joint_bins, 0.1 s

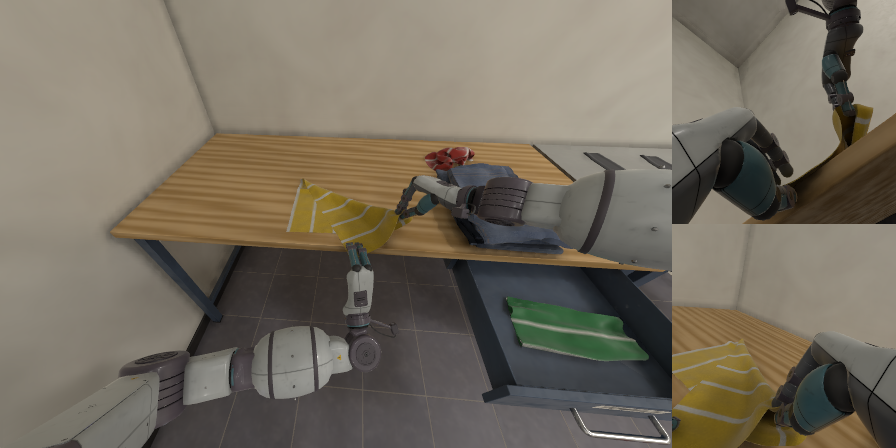R joints -53 118 65 116 37 -17 74, 739 -143 894, 17 44 -88, 87 36 35, 0, tips 18 48 154, 30 60 154, 6 64 154. L joints 58 24 -79 103 -91 -91 96, 646 -12 804, 97 21 -9, -9 -3 -100, 10, tips 21 -42 153, 30 -75 155, 6 -71 154. Torso joints 376. Base. Head 5 45. Camera 235 7 1328, 70 6 -71, 9 -100 0

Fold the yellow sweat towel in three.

128 128 128 128 128 128 128 0 128 128 128 128 128 128 128 128 128 128 128 128 128 128 128 128 3 128 127 128 128 129 128 128 129 128 128 128 128 128 128 128
